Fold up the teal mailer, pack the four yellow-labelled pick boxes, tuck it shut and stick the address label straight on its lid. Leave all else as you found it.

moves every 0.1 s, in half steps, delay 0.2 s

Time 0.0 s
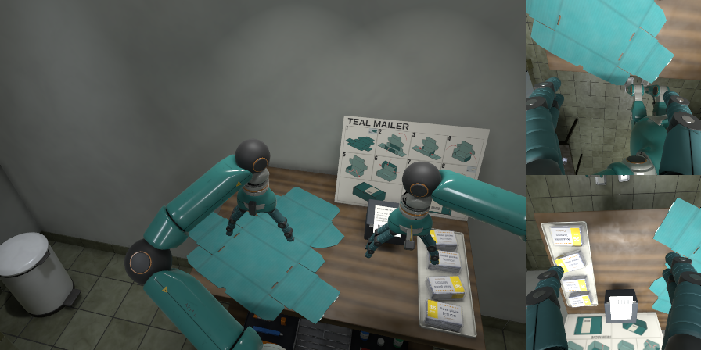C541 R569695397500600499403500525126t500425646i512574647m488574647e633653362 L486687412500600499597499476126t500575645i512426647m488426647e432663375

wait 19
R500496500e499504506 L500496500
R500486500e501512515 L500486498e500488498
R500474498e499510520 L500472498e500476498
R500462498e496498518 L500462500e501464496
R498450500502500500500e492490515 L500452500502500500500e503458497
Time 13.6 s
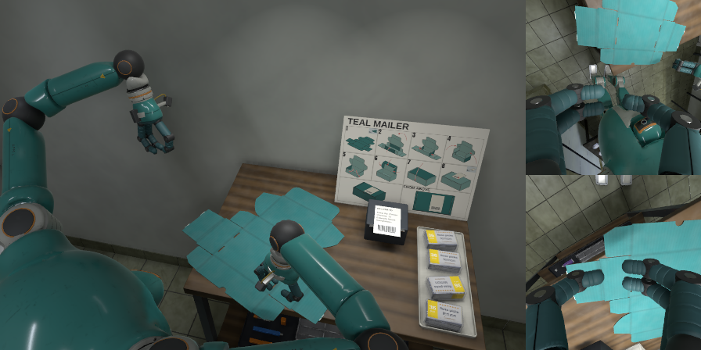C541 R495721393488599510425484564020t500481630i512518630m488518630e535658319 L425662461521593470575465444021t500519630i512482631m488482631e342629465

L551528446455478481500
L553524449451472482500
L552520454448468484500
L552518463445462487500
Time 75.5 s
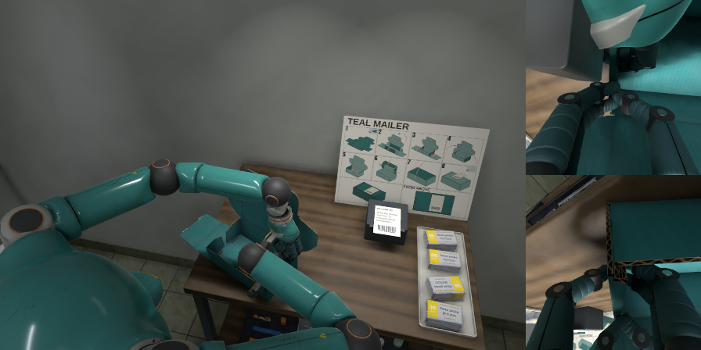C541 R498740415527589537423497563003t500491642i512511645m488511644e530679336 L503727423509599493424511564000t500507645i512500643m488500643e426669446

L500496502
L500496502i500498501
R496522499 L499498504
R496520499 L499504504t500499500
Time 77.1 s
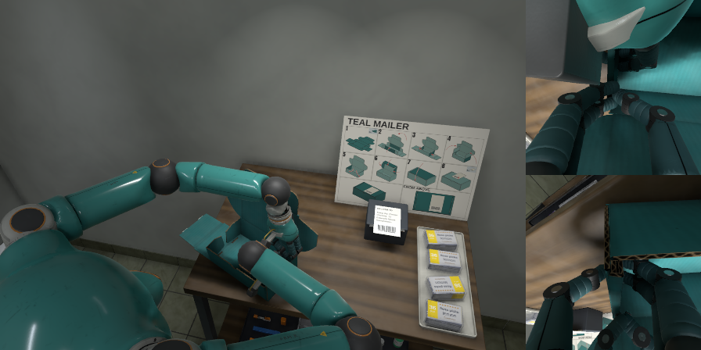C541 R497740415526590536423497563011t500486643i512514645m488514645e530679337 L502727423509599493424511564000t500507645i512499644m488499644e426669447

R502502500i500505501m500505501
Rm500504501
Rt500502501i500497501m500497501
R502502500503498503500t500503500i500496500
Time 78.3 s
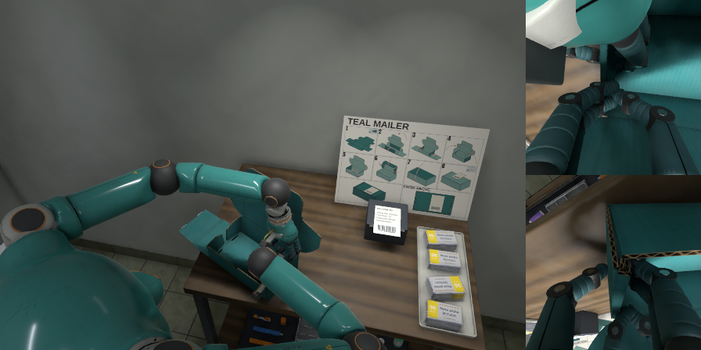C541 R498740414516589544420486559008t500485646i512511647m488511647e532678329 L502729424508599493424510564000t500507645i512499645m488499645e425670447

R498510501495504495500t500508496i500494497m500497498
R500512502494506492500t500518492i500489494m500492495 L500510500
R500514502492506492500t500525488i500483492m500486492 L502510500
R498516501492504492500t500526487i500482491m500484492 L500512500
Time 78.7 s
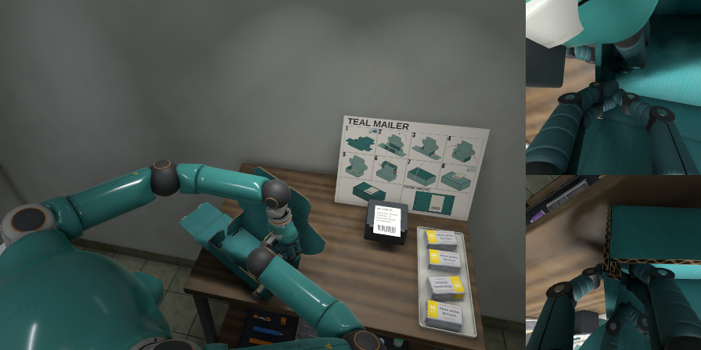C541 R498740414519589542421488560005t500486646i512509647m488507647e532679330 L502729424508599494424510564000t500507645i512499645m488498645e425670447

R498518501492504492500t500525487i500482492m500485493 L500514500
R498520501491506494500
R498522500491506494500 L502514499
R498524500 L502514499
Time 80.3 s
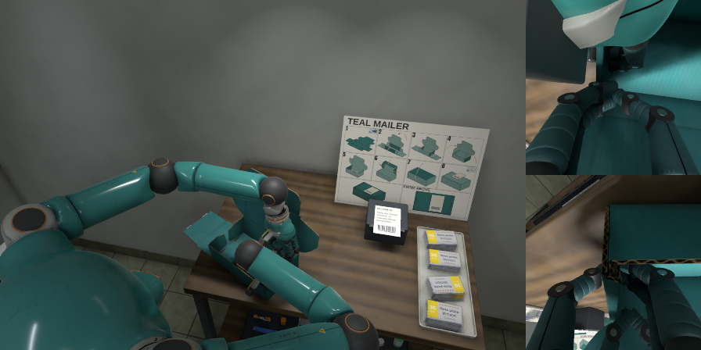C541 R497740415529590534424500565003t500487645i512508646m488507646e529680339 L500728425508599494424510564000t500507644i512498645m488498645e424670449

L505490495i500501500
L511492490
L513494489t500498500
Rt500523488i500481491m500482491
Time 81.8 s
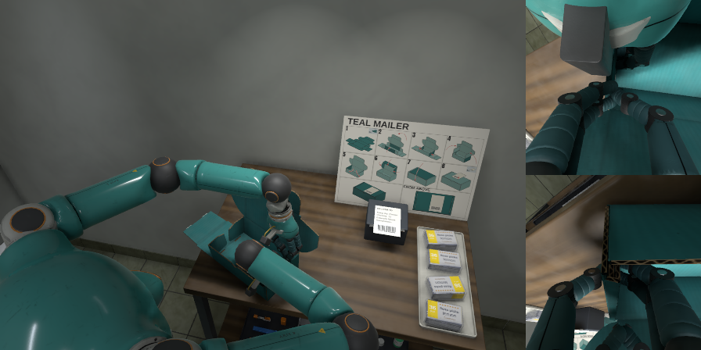C541 R497740415529590534424500565003t500487645i512508646m488507646e529680339 L502724424508599494424510564000t500506645i512498646m488498646e426668447

L504512493500506500500
L503514495500504500500
L503516497
L500522500500502500500
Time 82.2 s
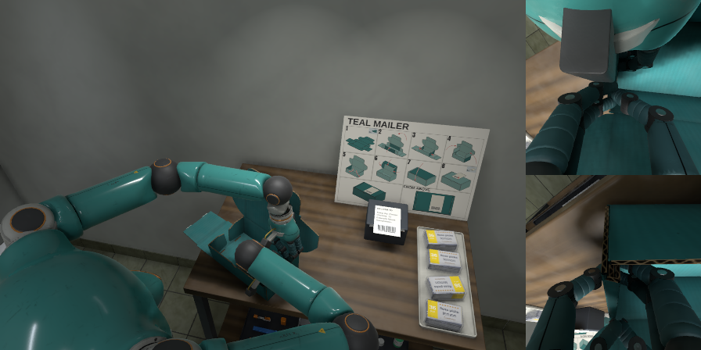C541 R497740415529590534424500565003t500487645i512508646m488507646e529679339 L503726422508599493426510567000t500506645i512498645m488498646e427669446

L500528500
Rt500518492i500485493m500486493 L498534501
Rt500506498i500495498m500495498 L497534503t500494497i500501501m500501500
Rt500499500i500501500m500501500 L497534503t500485493i500506499m500507498
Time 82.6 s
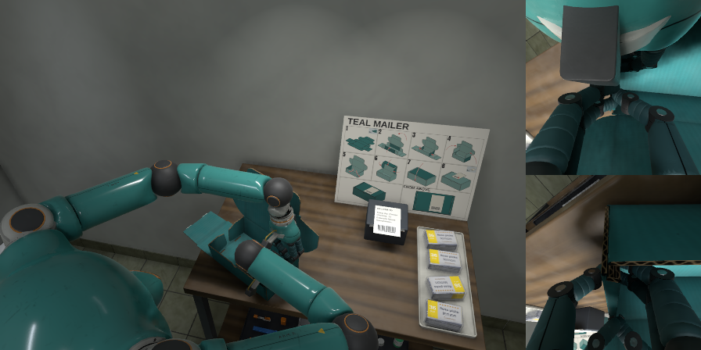C541 R497740415529590534424500565003t500487645i512508646m488507646e529679339 L504726422509599493427511568000t500507645i512500643m488500644e427669445

Rt500498500i500502500m500502500 Lt500478488i500512495m500513494
Rt500497500i500503500m500503500
Rt500496500i500504500m500504500 Lm500514494
Rt500493500i500508500m500509500
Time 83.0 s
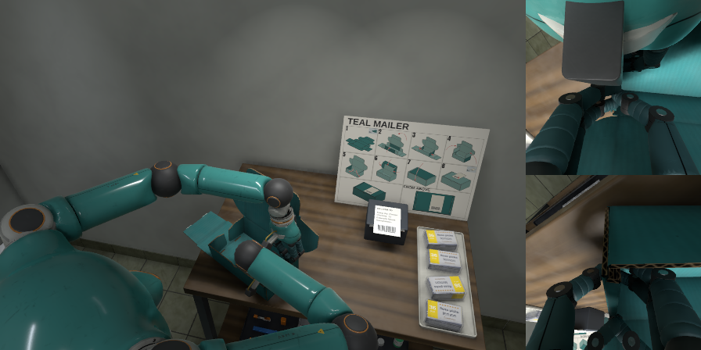C541 R497741415529590534424500565008t500485646i512511647m488510646e529680339 L504727422509599493427511568000t500506644i512501643m488501643e427670445

Rt500496500
hold
hold
hold
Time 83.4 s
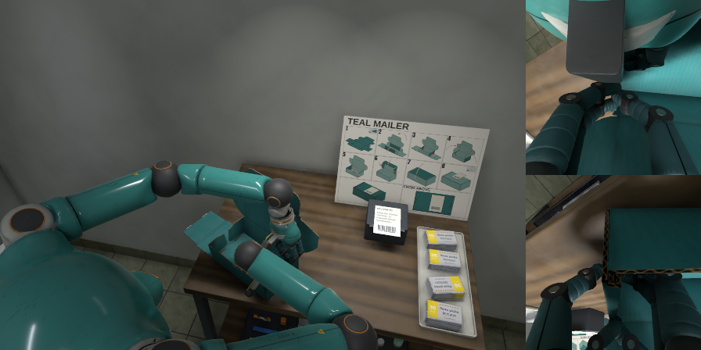C541 R497741415529590534424500565021t500479646i512517647m488517646e529680339 L504727422509599493427511568000t500506644i512502643m488501643e427670445

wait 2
Lt500482491i500509497m500511496
R503498503 Lt500486493i500506498m500508497
Lt500490496i500503500m500505499
R503500503 Lt500494498i500500502m500502501
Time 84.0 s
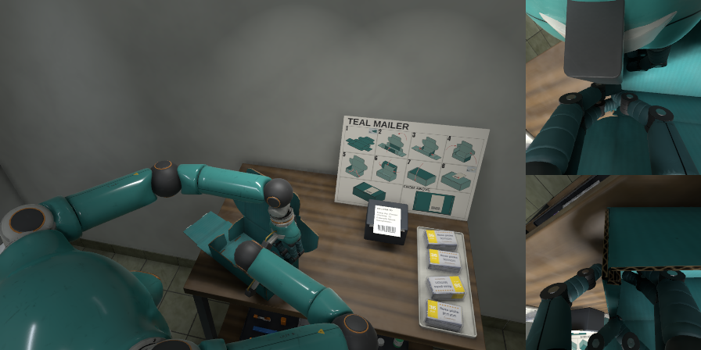C541 R497740415529590534424500565022t500479646i512519647m488519646e529680339 L504726422509599493427511568000t500506644i512502643m488501644e427670445

R503502503 Lt500496499i500499502m500501501
Lt500495498m500499501
Li500500501m500500501
R502500500503498505500 Lt500493497m500501500
R502500499506498508500e507492479 Li500501501
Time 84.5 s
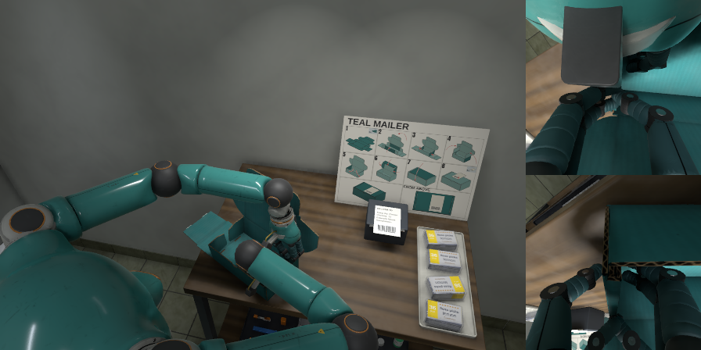C541 R497740415529590534424500565022t500479646i512519647m488519646e529680339 L504726422509599493427511568000t500506645i512501643m488501644e427670445

R503500497508498510500 Lt500492497i500502501m500502500
R502498499508498510500 L495534505t500491496i500503500m500503500
R502500499508498510500
R504500499506498508500 Lt500490495i500504499m500504499
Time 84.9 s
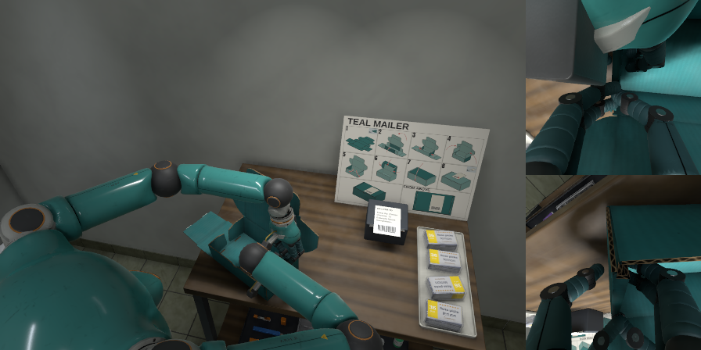C541 R497740414523589538423493564022t500479646i512519647m488519646e530678335 L504727422509599493427511568000t500506644i512501643m488501643e427669445

R504500501505498505500 Lt500489495m500505499
Lt500488494i500505499m500506498
Li500506499
Rt500505500i500495500m500496500 Lt500487494m500507498
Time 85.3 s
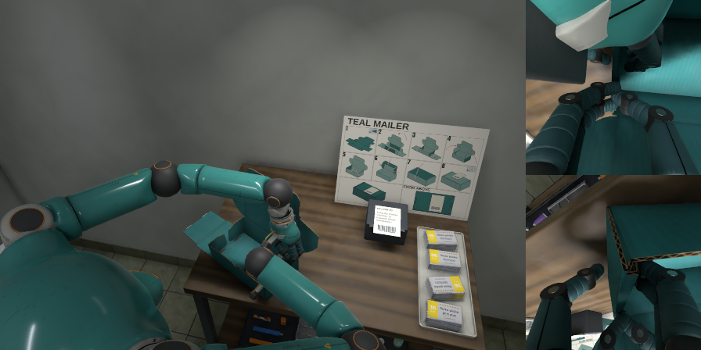C541 R497740414518589543423486562022t500479646i512519647m488519646e532679330 L504727422509599493427511568000t500506644i512501643m488501643e427670445

Rt500506500 Lt500486493i500507498
Rt500506500i500495500m500496500 Lm500508497
Rt500506500i500494500m500495500 Lt500485492i500508497m500509497
Rt500506500i500494500 Lt500484491i500509497m500511496
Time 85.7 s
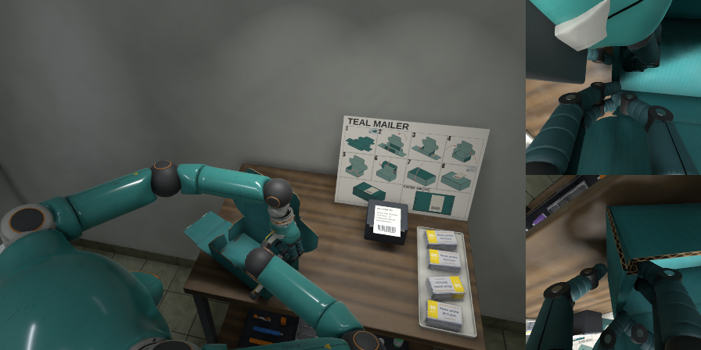C541 R497739414518589543423486562013t500485646i512514647m488515646e532679330 L504727422509599493427511568000t500505644i512501643m488501643e427670445

Rt500506500i500494500m500495500 Lt500487493i500506498m500509497
Rt500500499i500499499m500495500 Lt500491496i500503500m500506499
Rt500502499i500497499m500499500 Lt500495498i500500501m500502501
Rt500512495i500491496m500494497 Lt500497499i500499502m500501501
Rt500521490i500485493m500488494 Lt500496499m500500501
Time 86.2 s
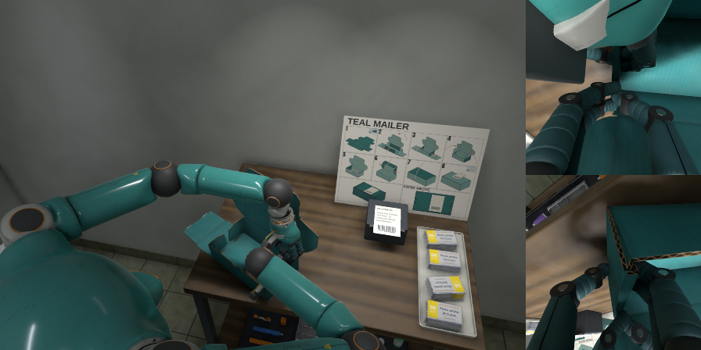C541 R497739414518589543423486562007t500487646i512511647m488511647e532678330 L504727422509599493427511568000t500506644i512501643m488501643e427670445

Rt500526486i500481491m500483492 Lt500494498i500500502
R500506502497502497500i500481491 Li500501501m500501500
R500508502495504495500t500524487 Lt500493497m500502500
R499510504493504494500 L497536503t500492497i500502501
R499514504491504494500i500481491 Lt500491496i500503500m500503500
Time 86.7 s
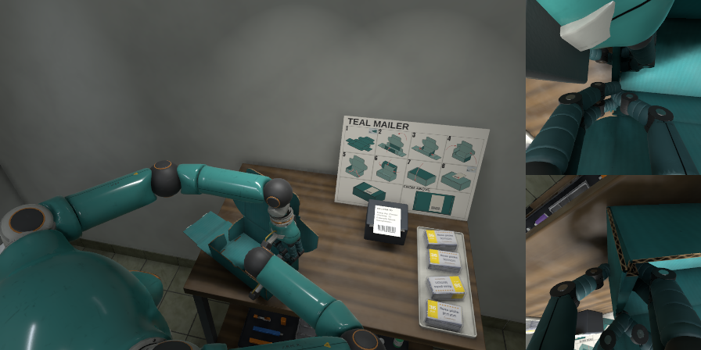C541 R497740414520589541423488563003t500490645i512510647m488510646e531679331 L504727422509599493427511568000t500506644i512501643m488501643e427670445

R500518502491506494500 Lm500504500
R500520502493506494500 Lt500490495i500504499m500504499
R500524502491504494500 Lt500489495m500505499
R500526502491504496500 Lt500488494i500505499
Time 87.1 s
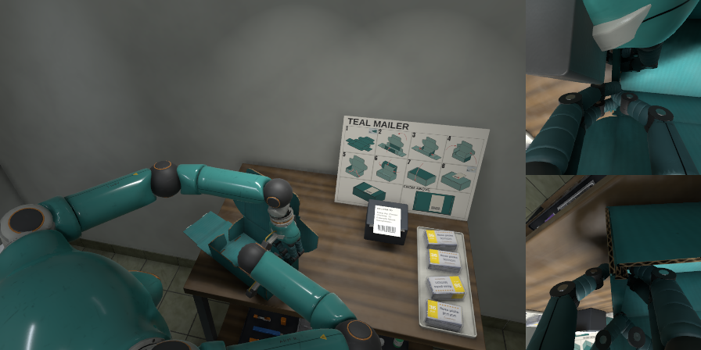C541 R497740414527589537425495567003t500489645i512510646m488510646e530679335 L504727422509599493427511568000t500506644i512501643m488501643e427670445

Lm500506498
Lt500487493i500506498m500509497
R500526500496500501500 Lt500489495i500504500m500507499
Lt500493497i500501501m500503500
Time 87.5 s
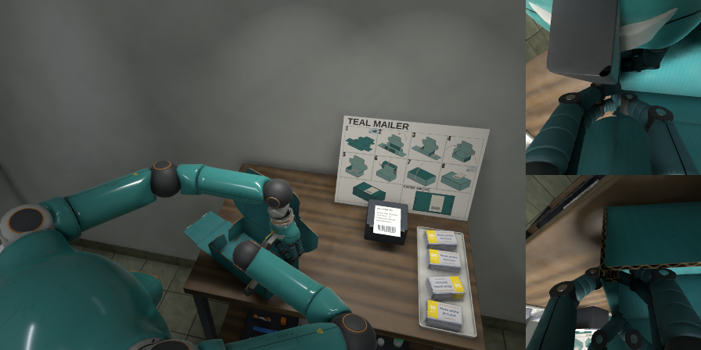C541 R497740414530589533427499568003t500489646i512509646m488509645e529680339 L504727422509599493427511568000t500506644i512501643m488501643e427670445

Lt500497499i500499502m500501501
R502522500 L497532505t500496499m500499502
R502512500501496506500 L495512505t500495498i500500502m500500501
R502502499504494509500 L492488506e496484509
R502500500 L485466511t500501499i500494502m500494501
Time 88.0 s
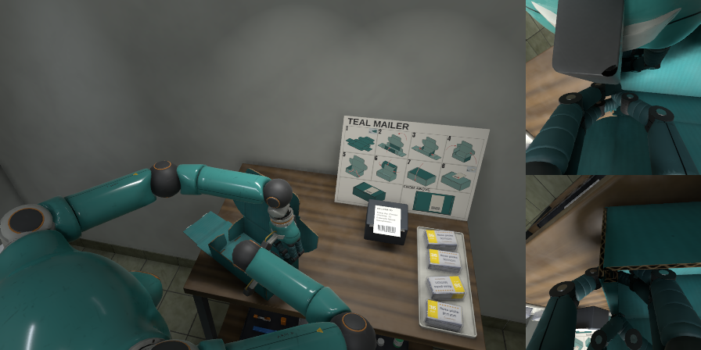C541 R497740414531589533427500568003t500489646i512509646m488509645e529680340 L504727422509599493427511568000t500506644i512501643m488501643e427670445

L474450516t500514501i500486501m500482502
L449460527497500495500t500522501i500474502m500477502
L428476537496500491500t500520501i500477501m500480501
L416486542496500489500m500486500
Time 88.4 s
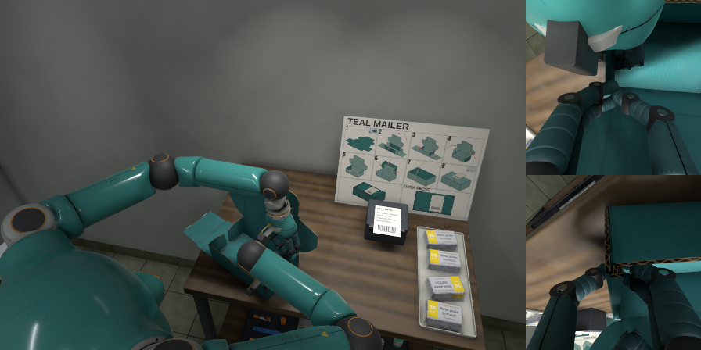C541 R497740415526590536425496566003t500489646i512510646m488510646e530679337 L499719425509599493427511568005t500513645i512492646m488490646e421665453

L416486542494500488500i500493500
L417488547493500488500
L420490551493502486500e388504548
L425494559491502484500e382504540
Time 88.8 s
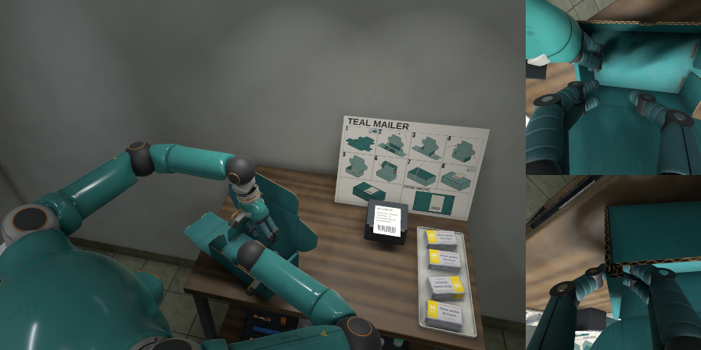C541 R497740415526590536425496566003t500489646i512510646m488510646e530679337 L484715433517598491428518567038t500529646i512474646m488474646e405666464

L428494563490502481500
L428498563490502481500
L433496558492502482500
L459500536494502488500
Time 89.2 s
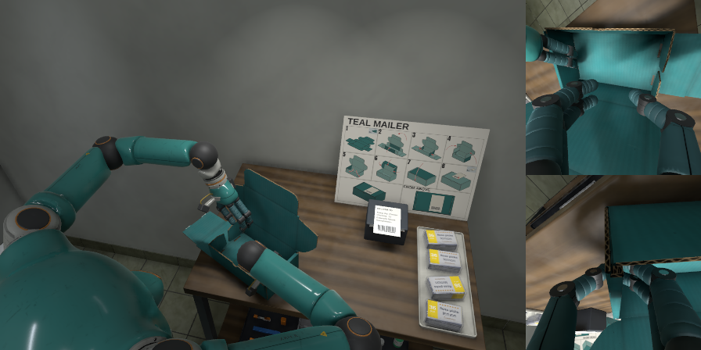C541 R497740415526590536425496566003t500489646i512510646m488510646e530679337 L467712445530594485432532566040t500529646i512473647m488472646e379667473

L487502511
R500504498
hold
hold
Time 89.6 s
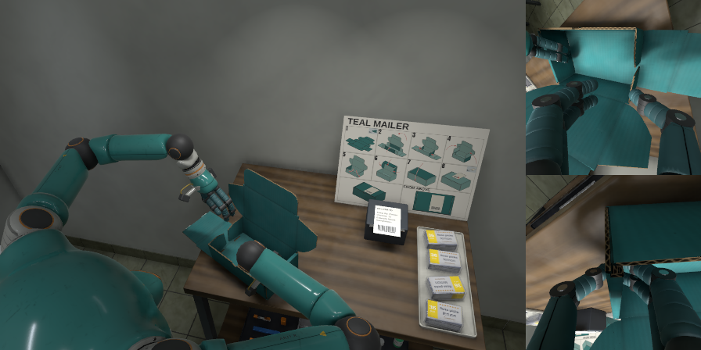C541 R497740415526590536425496566003t500489646i512510646m488510646e530679337 L458711453538591481436540566040t500529646i512473647m488472646e363668474

hold
R499504498
R497504497 L500504500
hold
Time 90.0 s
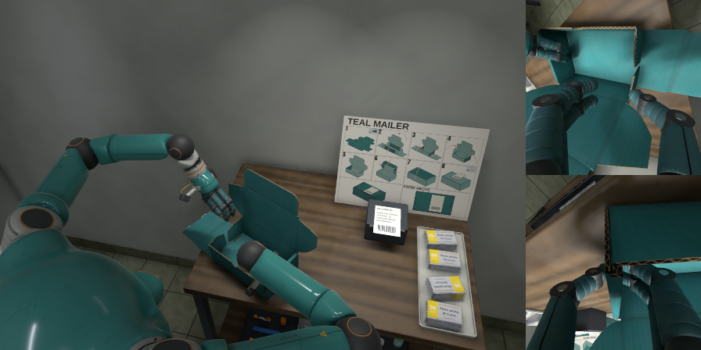C541 R497740414526590536425496566003t500489646i512510646m488510646e530679337 L458711453538591481436540566040t500529646i512473647m488472646e363668474

hold
hold
L466502531490502491500
L433502560482504481500
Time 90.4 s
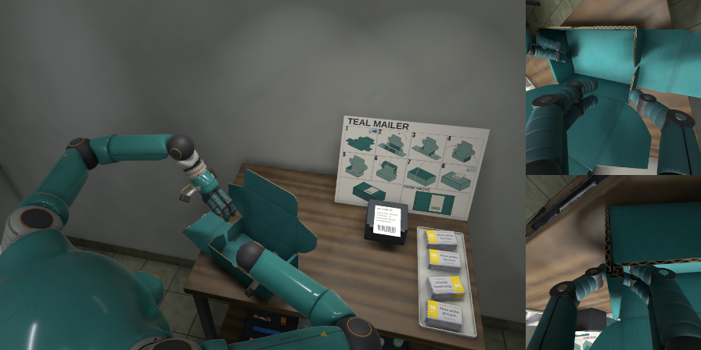C541 R497740414527590536425496566003t500489646i512510646m488510646e530679337 L458711453538591481436540566040t500529646i512473647m488472646e363668474

L417502573479504477500
L419502574477506476500
R500502500501500502500 L426508571477506476500e418502475
R502500499505500505500 L426516571477506476500
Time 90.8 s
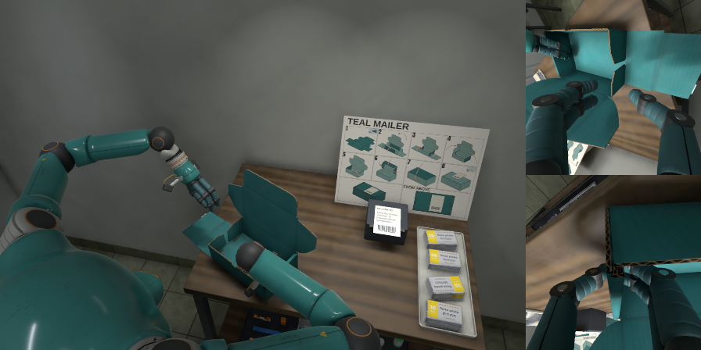C541 R497740414526590536425496566003t500489646i512510646m488510646e530679337 L444711465549582469444556561040t500529646i512473647m488472646e345669472

R502496499505500505500 L426520571477506474500
R500490500506500508500 L431522566477504474500
R502484500513500513500 L450530548482504481500
R502478499520500521500t500523488i500480491m500483492 L469536528487504487500
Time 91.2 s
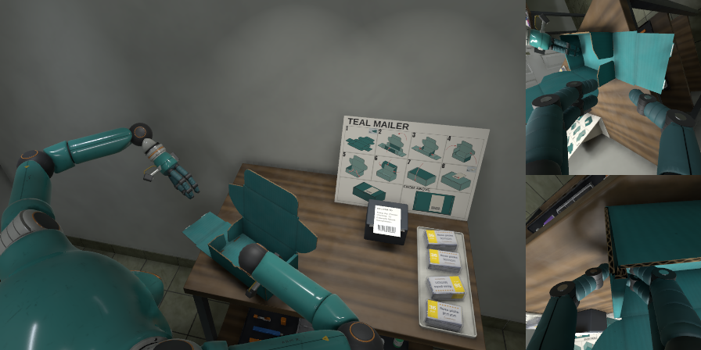C541 R497739414523589538426491566003t500489646i512510646m488510646e531679334 L428714480561564454459576551040t500529646i512473647m488472646e331672467

R505474495523500524500 L485540513492502492500
R503472495525500526500m500481490 L492542508495500495500
R503472497525500526500 L492542506495502495500
R503474497523498524500 L494540507495502495500
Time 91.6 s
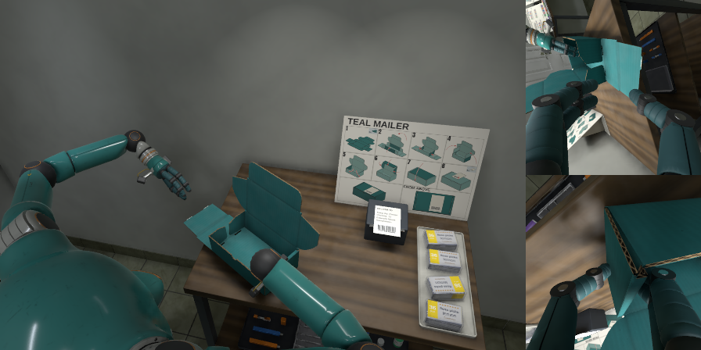C541 R497733414508585553430467563003t500490645i512510647m488511647e533677320 L422722485567553447468584544040t500529646i512473647m488472646e330682465

R502484499515498516500 L497526505e508510500
hold
hold
R500502500502500500500
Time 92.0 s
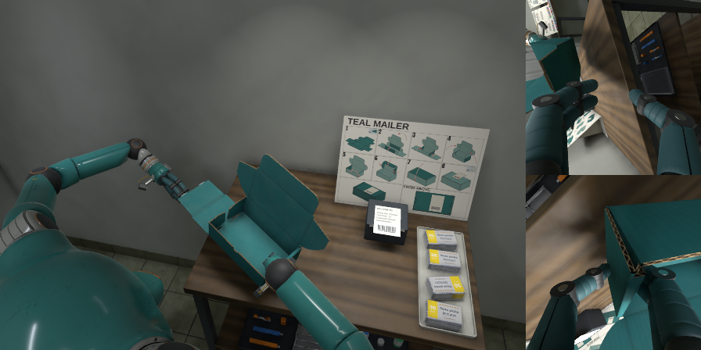C541 R497729414498579562434453558003t500490645i512510647m488511647e533676312 L421728486568550446471586542040t500529646i512473647m488472646e332685464

hold
hold
hold
Rt500521489i500479489m500480490
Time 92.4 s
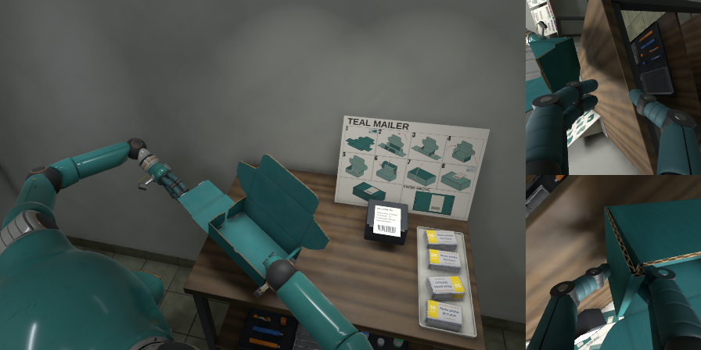C541 R497729414498578562434452558003t500490645i512510647m488511646e533676311 L421728486567550446471586542040t500529646i512473647m488472646e332685465

L500498500
hold
L500498500
R500498500
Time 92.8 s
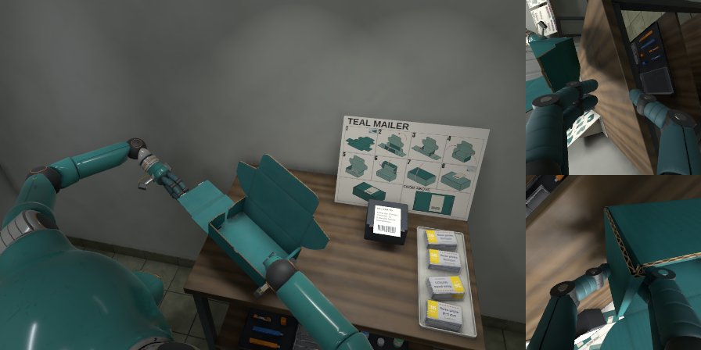C541 R497729414498578562434452558003t500490645i512510647m488511646e533676311 L421727486567550446471586542040t500529646i512473647m488472646e332685465

hold
hold
L523522479
L547542457
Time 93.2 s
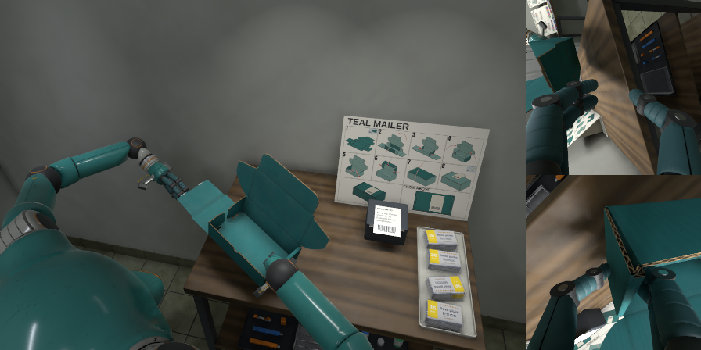C541 R497729414498578562434452558003t500490645i512510647m488511646e533676311 L421727486567550446471586542040t500529646i512473647m488472646e332684465

L553540449498500500500
L548526454
R500504500497500497500 L540520462
R500508502492500492500 L530516470e510508502
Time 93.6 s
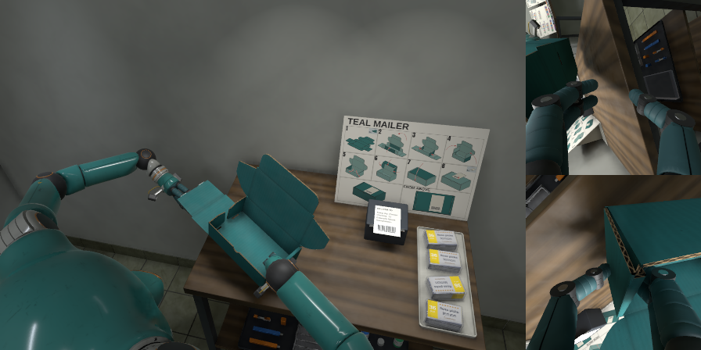C541 R497729414498578562434452558003t500490645i512510647m488511646e533676311 L430734478567550445471586542040t500529646i512473647m488472646e334689464

R497516503485502484500 L516508483
R497522503479502477500 L505502495
R497524503477500474500e494502569
R497528503475500474500
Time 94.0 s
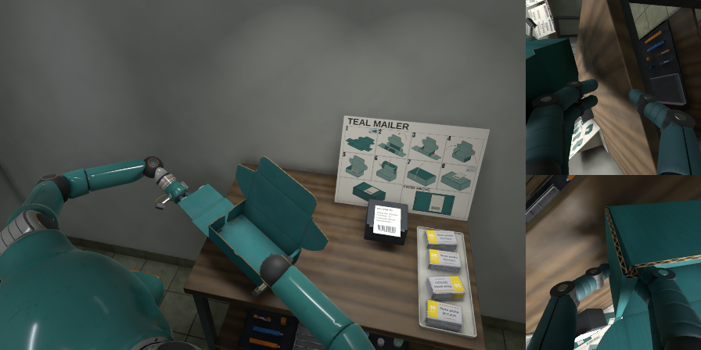C541 R497732414505583555431463562003t500490645i512510647m488510646e533677316 L436737473567550445471586542040t500529646i512473647m488472646e336692464

R495532503475500474500
R495532503477500476500m500484492
R498518501485500484500
Rt500524488i500481491m500487494
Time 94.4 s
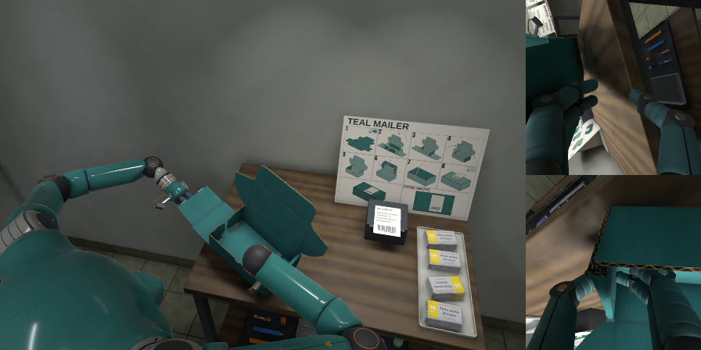C541 R497739414522589540426489566003t500488646i512509646m488507645e532678331 L435737473567550445471586542040t500529646i512473647m488472646e336692464

R500502498
hold
R500502500498500500500t500519491i500486493m500490495
Rt500507497i500495498m500497498
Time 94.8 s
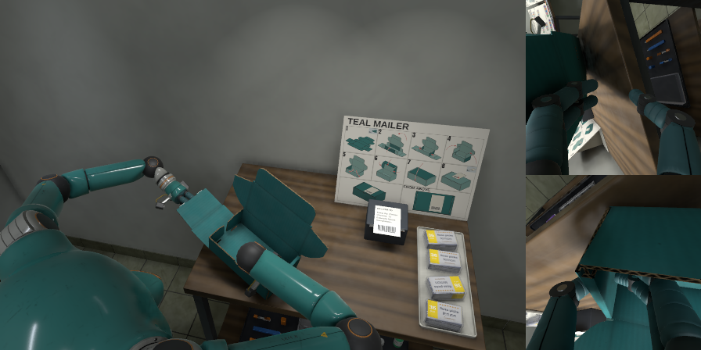C541 R497740414526590536425495566003t500487647i512509646m488507644e530679336 L435737473567550445471586542040t500529646i512473647m488472646e336692464

Rt500499500i500501500m500501500
Rt500498500i500502500m500502500
Rt500497499i500503500m500503500
R500502500t500497499i500504500m500504500
